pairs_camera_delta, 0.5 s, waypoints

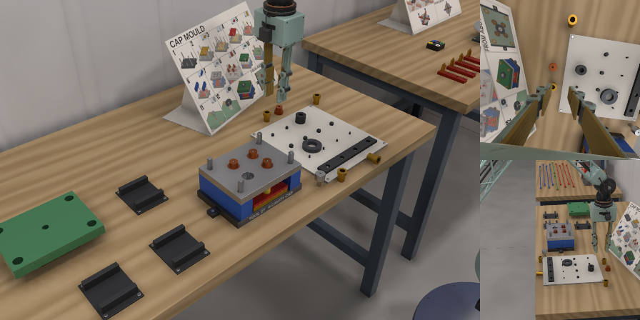R 105 -206 1413, 0 81 58, 66 44 -61, 42. Camera 780, 0 -80 -60

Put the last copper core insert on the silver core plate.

position x=+20 y=-3 z=+68 rotation rx=+0.8 ry=+0.0 rz=+0.0
